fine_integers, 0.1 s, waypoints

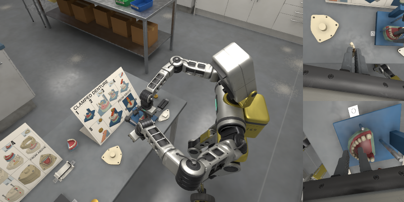R 483 -32 63, -1 1 -100, 90 -44 -1, 21. L 508 163 173, 35 -24 -91, -57 -82 0, 8. Base. Camera 326 665 1087, 12 -63 -77, -98 -17 -1
48285,-3241,6323,-26567,-16547,126,2133,50804,16339,17349,28085,-8811,6230,773,0,0,0

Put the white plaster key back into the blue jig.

47340,-3844,8622,-27583,-14465,-419,5633,50804,16344,17359,28052,-8831,6260,21,-1,0,-5
